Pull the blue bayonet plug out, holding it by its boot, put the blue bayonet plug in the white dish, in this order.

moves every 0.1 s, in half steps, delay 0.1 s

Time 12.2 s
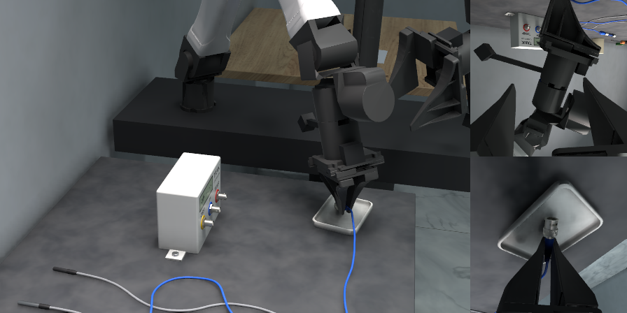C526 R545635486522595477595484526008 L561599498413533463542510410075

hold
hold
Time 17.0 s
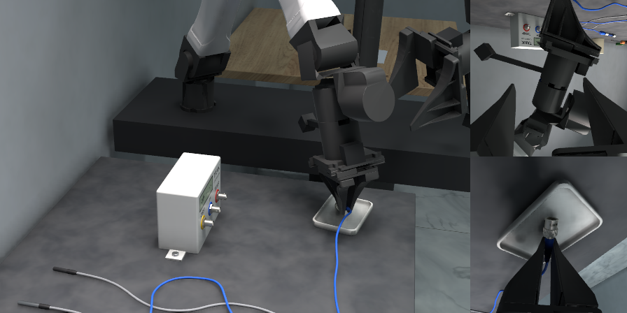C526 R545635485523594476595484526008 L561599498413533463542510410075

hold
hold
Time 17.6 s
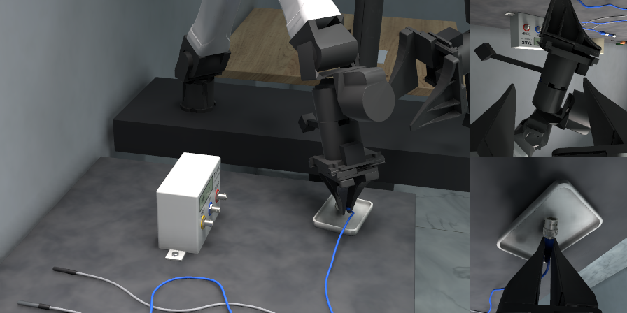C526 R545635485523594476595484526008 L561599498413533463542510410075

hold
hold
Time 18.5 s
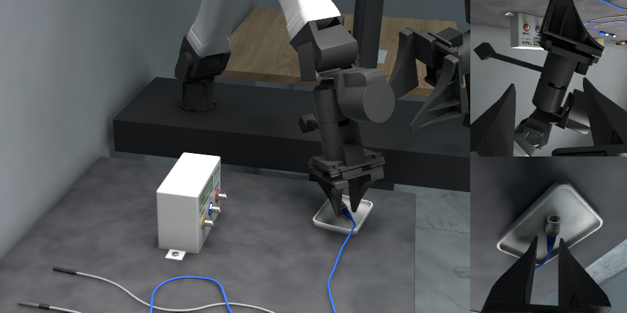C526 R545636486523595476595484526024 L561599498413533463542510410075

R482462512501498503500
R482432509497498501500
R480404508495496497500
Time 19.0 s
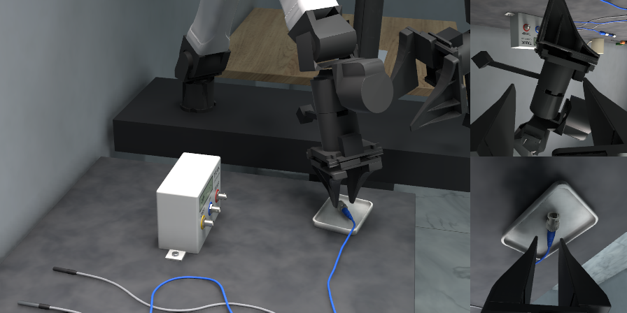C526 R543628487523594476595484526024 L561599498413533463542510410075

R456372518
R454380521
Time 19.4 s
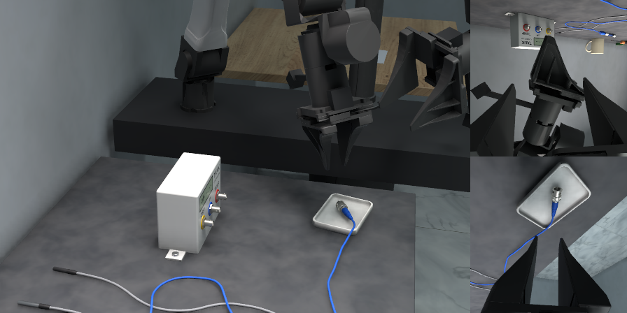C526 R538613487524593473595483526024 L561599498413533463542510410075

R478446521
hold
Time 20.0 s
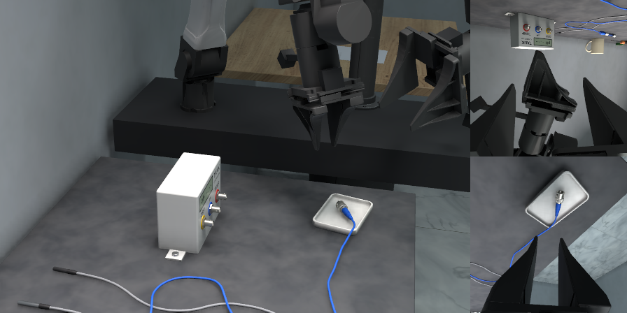C526 R535610490522595476595484527024 L561599498413533463542510410075

hold
hold
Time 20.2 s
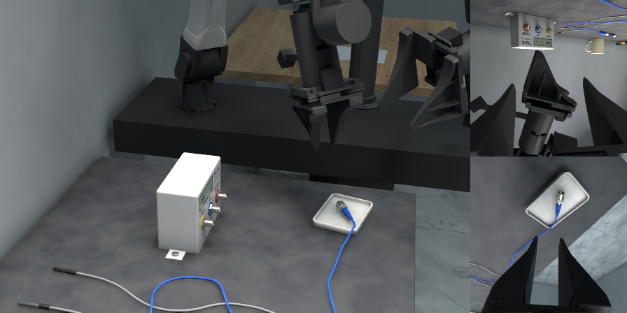C526 R535610490522595476595484527024 L561599498413533463542510410075

hold
hold
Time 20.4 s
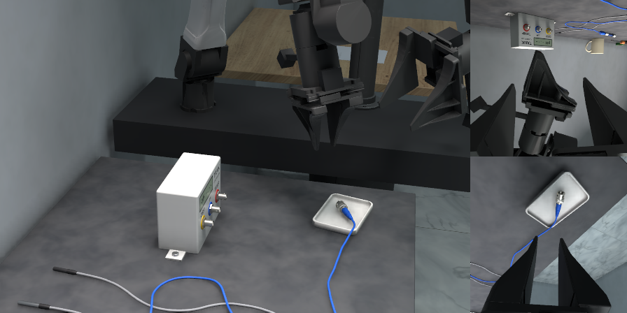C526 R535610490522595476595484527024 L561599498413533463542510410075

hold
hold
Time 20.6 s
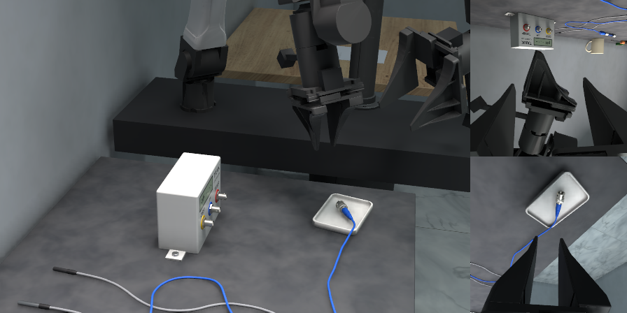C526 R535610490522595476595484527024 L561599498413533463542510410075

done
